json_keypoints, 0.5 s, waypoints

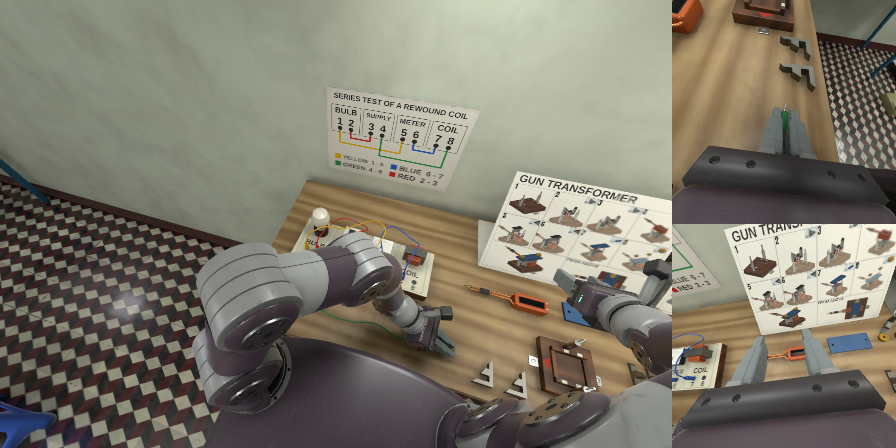R 415 -375 245, 79 1 -61, 1 -100 0, 49. L 273 -191 24, -9 -78 -61, -99 11 1, 11. Base. Camera 12 21 784, 58 19 -80, 31 -95 0
{"right": {"points": [320.1, -376.0, 318.4, 414.4, -340.2, 244.7, 415.3, -409.7, 244.8]}, "left": {"points": [283.9, -97.1, 97.8, 257.7, -189.5, 24.3, 288.1, -192.9, 24.1]}, "base": [0.0, 0.0, 0.000]}

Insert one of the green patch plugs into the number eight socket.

{"right": {"points": [319.6, -375.9, 318.6, 413.9, -340.1, 244.9, 414.8, -409.6, 245.1]}, "left": {"points": [285.9, -91.7, 191.1, 279.3, -175.1, 104.6, 298.6, -178.6, 108.7]}}
